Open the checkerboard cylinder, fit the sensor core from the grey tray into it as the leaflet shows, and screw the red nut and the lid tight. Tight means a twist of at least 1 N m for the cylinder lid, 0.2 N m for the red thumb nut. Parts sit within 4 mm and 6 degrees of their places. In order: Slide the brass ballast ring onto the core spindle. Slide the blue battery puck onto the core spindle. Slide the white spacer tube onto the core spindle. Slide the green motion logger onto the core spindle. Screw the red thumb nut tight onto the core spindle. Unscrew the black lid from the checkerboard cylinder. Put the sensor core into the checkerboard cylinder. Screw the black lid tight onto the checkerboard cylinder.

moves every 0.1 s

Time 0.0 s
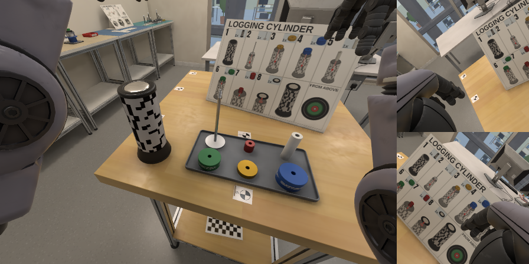C541 R563513329500600500527500596096t515488623i526605624m505606625r484606622l460602603e547530261 L464498346500600500473500404096t515512623i526395624m505394625r484394622l460398603e456514276 E517541

hold
R500499500 L500499500
R500497500e500497500 L500497500e500497500
R500493500e500494500 L500493500e500494501
R500490500e500491501 L500490500e500491501
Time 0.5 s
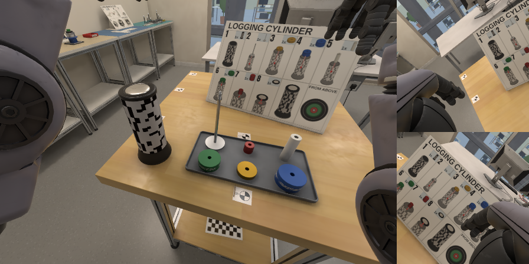C541 R563513329500600500527500596096t515488623i526605624m505606625r484606622l460602603e547530261 L464498346500600500473500404096t515512623i526395624m505394625r484394622l460398603e456514276 E517541

R500487500e500487501 L500487500e500487501
R500484500e500484501 L500484501e500484501
R500481500e500481501 L500481501e500481501
R500479501e500478499 L500478500e499476497
R500476501e499474496 L500476500e496466487
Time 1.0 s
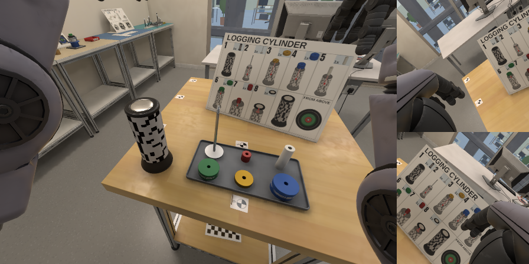C540 R569511326500600500530500595096t515488623i526605624m505606625r484606622l460602603e551529257 L470496345500600500470500405096t515512623i526395624m505394625r484394622l460398603e460513275 E517541

R500473500e499470494 L500473500e494459480
R500475499e500473496 L500475500e496466487
R500477500e500477499 L500476500e499475496
R500478501e500478500 L500477501e500478499
R500479500e500479500 L500478501e500479501
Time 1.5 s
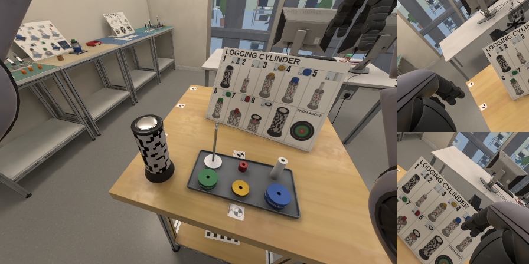C542 R566509326500600500529500596096t515488623i526605624m505606625r484606622l460602603e549526257 L467495345500600500471500404096t515512623i526395624m505394625r484394622l460398603e456507269 E517541

R500479500e500480501 L500478500e500480502
R500479500e500480501 L500478500e501480502
R500477500e500476498 L500477501e499477498
R500476500e500475498 L500476501e499476497
R500478500e500479500 L500478500e500479501
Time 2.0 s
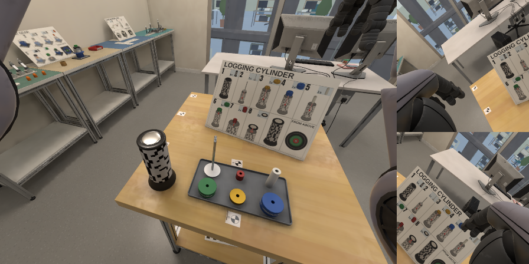C541 R566511326500600500529500596096t515488623i526605624m505606625r484606622l460602603e548528256 L467496345500600500471500404096t515512623i526395624m505394625r484394622l460398603e456509269 E517541

R500480500e500480501 L500479500e500480501
R500478500e500477499 L500477500e500477499
R500476500e500476498 L500476500e499476498
R500478500e500479500 L500478501e501479501
R500479500e500480501 L500479501e501480501
